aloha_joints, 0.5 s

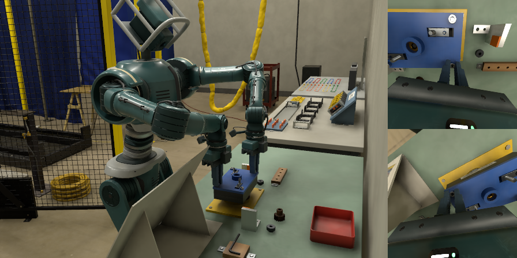R joints 87 30 -107 120 -102 76 106, 338 -78 924, 1 0 -100, 25 97 0, 11. L joints 96 24 -115 101 91 -67 -117, 425 74 923, -1 0 -100, 23 97 0, 11. Torso joints 455. Base. Camera 755 -1127 1434, -41 87 -27, 91 42 -3
[1.669, 0.414, -2.009, 1.768, 1.590, -1.163, -2.042, 0.10, 1.517, 0.528, -1.860, 2.102, -1.784, 1.323, 1.856, 0.10, 0.455, 0.000, 0.000, 0.000]

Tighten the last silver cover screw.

[1.665, 0.414, -2.007, 1.764, 1.585, -1.165, -2.685, 0.00, 1.483, 0.535, -1.823, 2.100, -1.794, 1.358, 2.491, 0.00, 0.455, 0.000, 0.000, 0.000]
